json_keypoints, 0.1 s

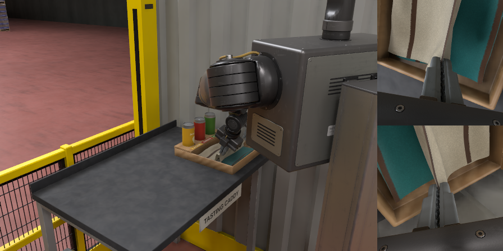R 743 -241 872, 47 3 -88, 79 44 43, 2. L 643 -58 872, 48 1 -88, -79 -44 -43, 2. Base. Camera -568 651 1537, 85 -38 -36, -41 -91 0
{"right": {"points": [686.2, -243.9, 978.3, 733.9, -245.6, 867.6, 751.4, -235.7, 877.3]}, "left": {"points": [586.1, -58.9, 978.0, 634.3, -62.8, 867.7, 651.9, -53.0, 877.3]}, "base": [0.0, 0.0, 0.000]}

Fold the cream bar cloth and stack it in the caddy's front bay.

{"right": {"points": [665.0, -254.7, 963.4, 709.3, -258.6, 851.5, 725.4, -249.7, 859.3]}, "left": {"points": [564.9, -70.2, 964.1, 609.1, -76.3, 852.2, 626.7, -66.6, 860.7]}, "base": [-0.1, 0.0, 0.000]}
